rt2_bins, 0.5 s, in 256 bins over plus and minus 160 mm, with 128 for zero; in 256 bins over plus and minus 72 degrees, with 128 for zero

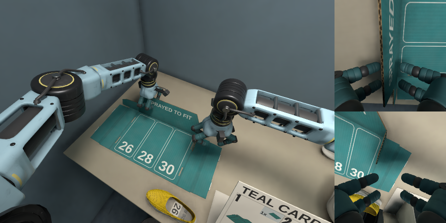R 409 -95 141, 0 0 -100, 13 -99 0, 37, tips 19 -27 111, 19 26 110, -19 26 110, -19 -26 111. L 601 158 66, 0 0 -100, -95 32 0, 29, tips 19 22 109, 19 -23 109, -19 -23 109, -19 23 109. Base. Head 9 52. Camera 129 11 644, 60 9 -79, 15 -99 0

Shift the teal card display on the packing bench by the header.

0 128 128 128 128 128 128 171 128 128 128 128 128 128 128 128 128 128 128 128 128 128 128 128 128 128 229 128 122 128 128 133 128 128 133 128 128 123 128 128 128 128 128 128
